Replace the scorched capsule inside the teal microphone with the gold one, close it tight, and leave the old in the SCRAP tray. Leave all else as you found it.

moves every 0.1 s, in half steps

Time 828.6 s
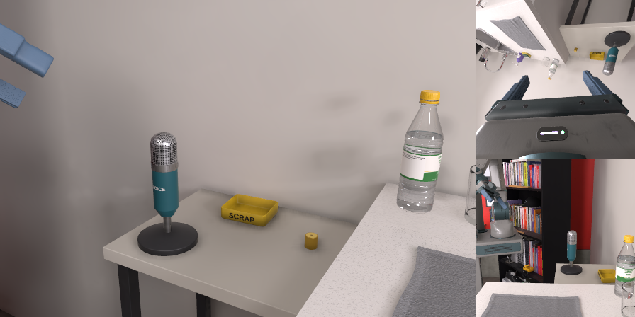C518 R444517367576557530442540571110e331447390

hold
R501500502498498501500
R507502510494490501500
R517506525484478504500
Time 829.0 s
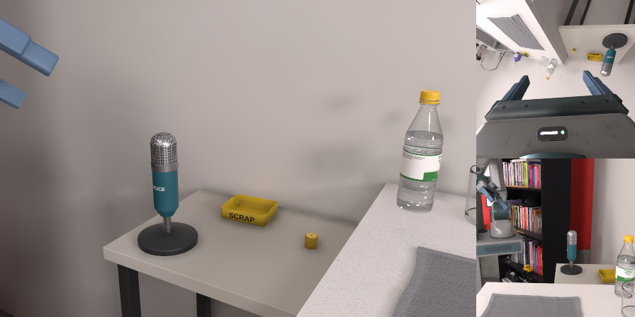C518 R445518368574559532438542566110e332447390

R530512541473462505500
R539520559462446506500
R544526574454430506500
R546530591449416506500
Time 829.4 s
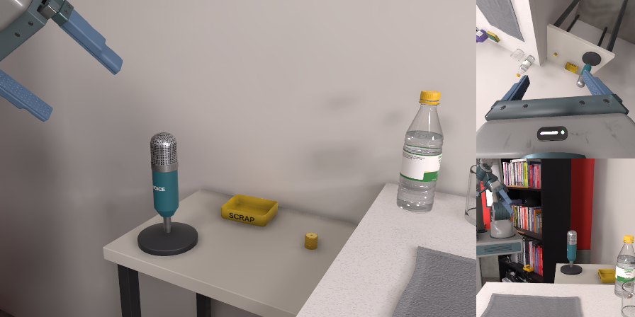C518 R454522382555573541417552519110e344444386

R545536607445406503500
R543542620445396501500
R538546629445388499500
R530548635449384497500
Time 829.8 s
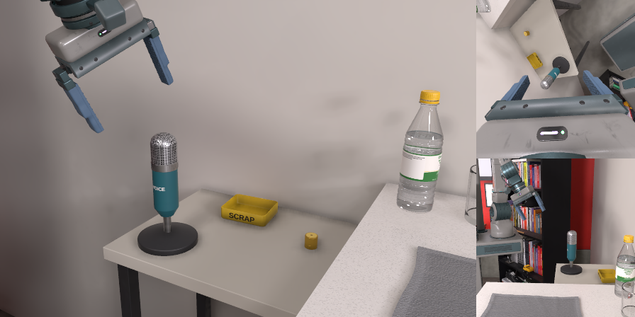C518 R463532407522590537435542436110e366443387

R523550639453386497500
R514548639457390495500
R507548633462394495500e582524568
R500544623467404497500e567528574
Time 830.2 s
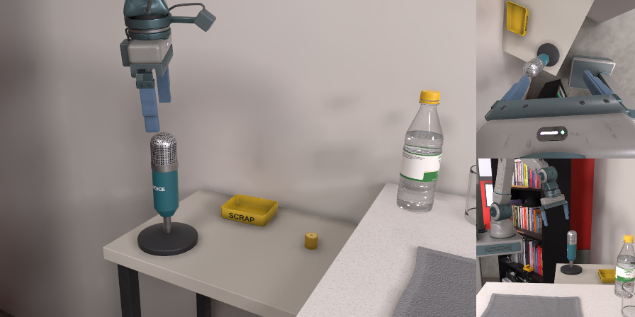C518 R466542436502599516507516401110e387447399

R495538610473418496500
R493532593480432497500
R491524572486448498500
R491518549490464498500
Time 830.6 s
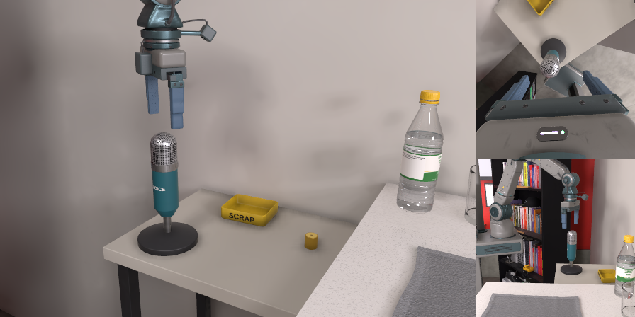C518 R464548453499600502548502412110e396452411

R495508525495482498500
hold
R500500500
hold
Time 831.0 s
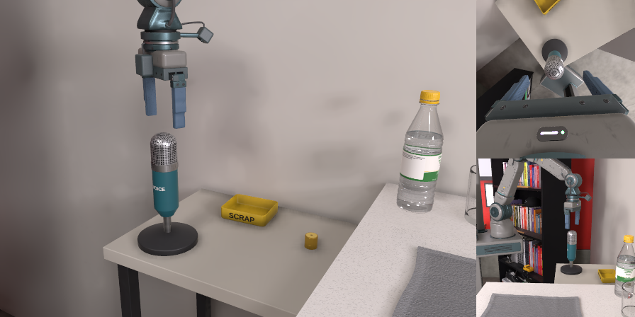C518 R464549457500600500555500417110e397453413

R500500500
R500504500500500500494
R498518501
R494538501
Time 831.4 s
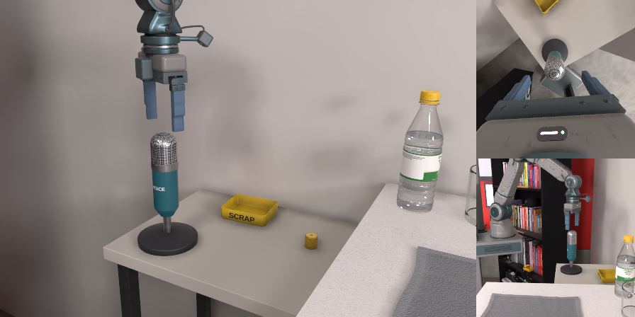C518 R464552457500600500555500417104e397454414

R494558501502498499494
R496570500
R498572501500500500494
R500564500
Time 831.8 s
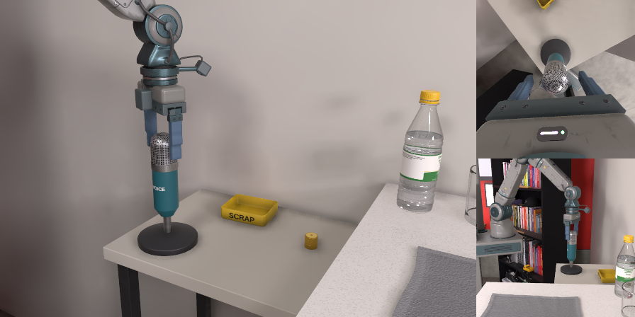C518 R463566457500600500556500417092e402457417

R500548500500500500494
R500530500500516500500
R500512500500560500494
R500504500500596500500
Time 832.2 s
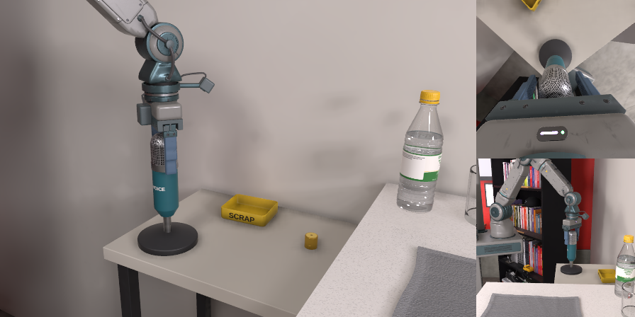C518 R463572457500600500530500405080e404459420

R498500501500612500494
R500498500500614500500
R500498500500612500494
R500500500500612500500
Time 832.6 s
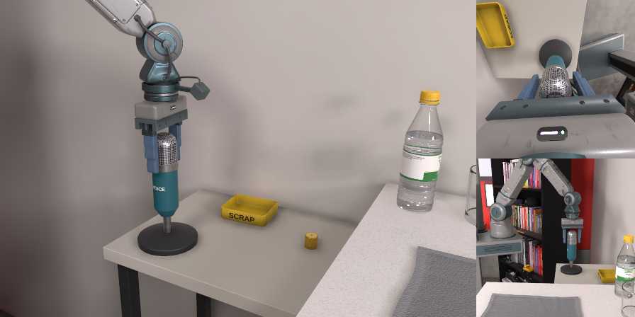C518 R463572457500600500450500413068e400460426

R500500500500612500494
R500500500500614500500
R500500500500614500500
R500500500500612500500
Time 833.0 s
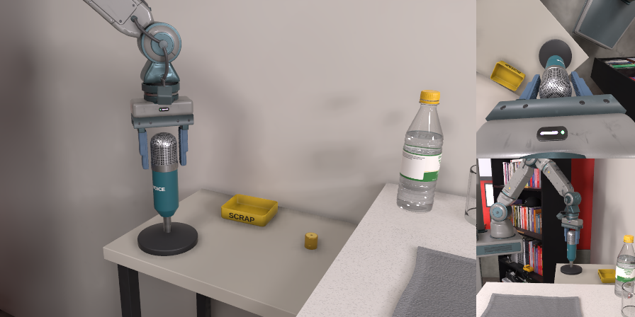C518 R463572457500600501402500479062e396461432

R500500500498612501500e484508526
R499502498498612501500
R500500500499612498500
R500500500499596498500
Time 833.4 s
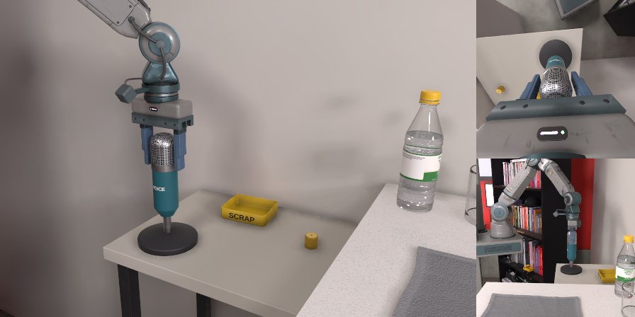C518 R463572457500600500418500557062e393463438

R500500500500554500500
hold
hold
hold
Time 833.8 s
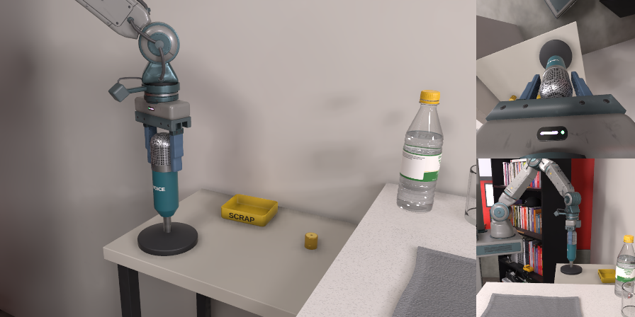C518 R463572457500600500427500568062e392464440

R500500500500500500494
hold
R500500500500500500494
hold
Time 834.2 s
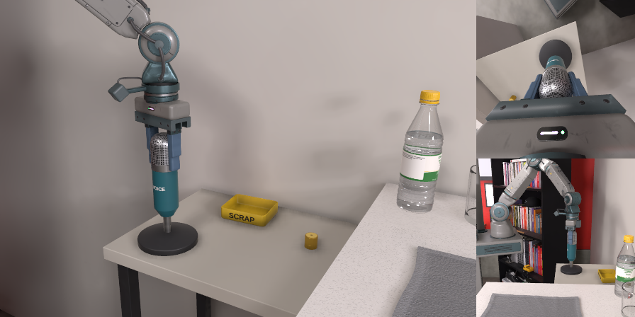C518 R463572457500600500427500569051e392464440

R500500500500500500494
hold
R500502500500496500500
R500504500500488500500
R500508500500472500500
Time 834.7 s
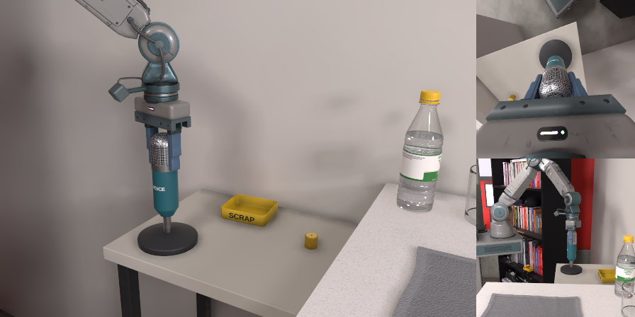C518 R463572457500600500425500566050e392464440

R500508500500454500500
R500510500500434500500
R500510500500412500500
R500510500500396500500
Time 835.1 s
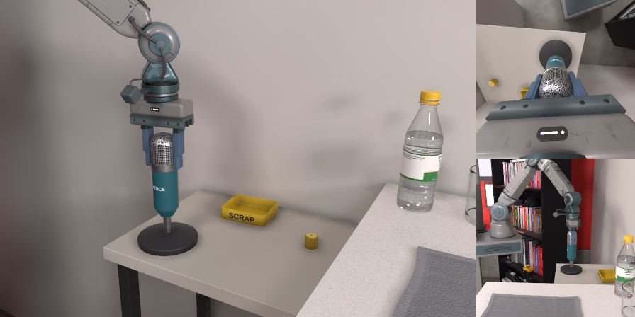C518 R463572457500600500404500527050e394462436

R500510500500392500500
R500510500500392500500
R500510500500390500500
R498508501500390500500
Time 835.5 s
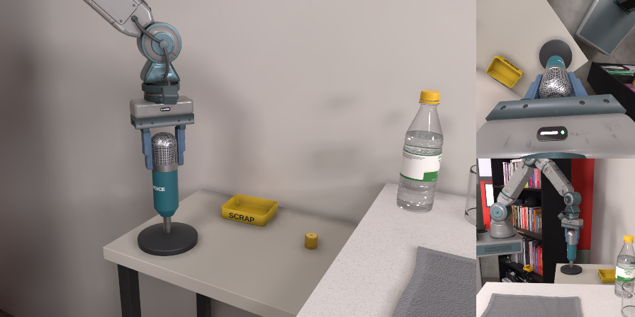C518 R463572457500600500408500460050e397461431

R498508501500390500500
R498508501500392500500
R498508501500392500500
R497508499500390500500e523498470
